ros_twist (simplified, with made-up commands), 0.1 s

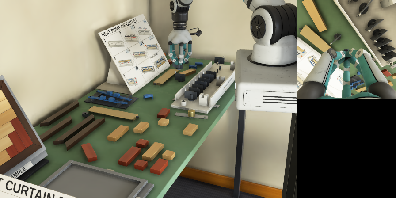R 405 -524 114, 0 0 -100, 33 94 0, 10, tips 0 -12 145, 12 -5 145, 7 11 146, -8 11 145, -11 -5 145. Base. Camera 191 1220 688, 19 -90 -40, -98 -19 -3

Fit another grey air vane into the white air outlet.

twist: {linear: {x: -0.232, y: -0.159, z: -0.001}, angular: {x: -0.04, y: 0.03, z: 0.14}}
gripper: {position: 0.006}
thumb: {thumb_x: 0.000, thumb_y: 0.000, thumb_z: 0.000}
index: {index_x: 0.000, index_y: 0.000, index_z: 0.000}
middle: {middle_x: 0.000, middle_y: 0.000, middle_z: 0.000}
ring: {ring_x: 0.000, ring_y: 0.000, ring_z: 0.000}
little: {little_x: 0.000, little_y: 0.000, little_z: 0.000}
cmd_vel: {linear: {x: 0.000, y: 0.000}, angular: {z: 0.00}}
